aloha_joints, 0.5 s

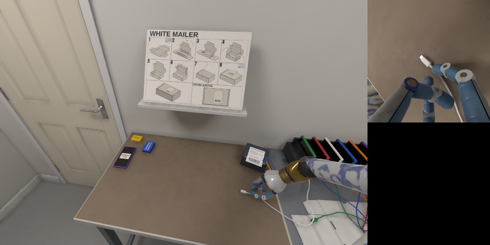R joints 61 48 45 104 2 49 71, 488 -69 40, 7 57 -82, -9 -81 -58, 24, tips 0 29 102, 14 8 147, -13 7 146. Torso joints 530. Base. Camera 26 166 719, 79 13 -60, 17 -99 0
[1.057, 0.842, 0.783, 1.817, 0.041, 0.858, 1.240, 0.17, 0.000, 0.029, 0.102, 0.014, 0.008, 0.147, -0.013, 0.007, 0.146, 0.530, 0.000, 0.000, 0.000]

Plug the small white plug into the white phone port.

[1.015, 0.862, 0.755, 1.853, 0.036, 0.768, 1.260, 0.17, 0.000, 0.029, 0.102, 0.013, 0.008, 0.147, -0.014, 0.007, 0.147, 0.530, 0.000, 0.000, 0.000]
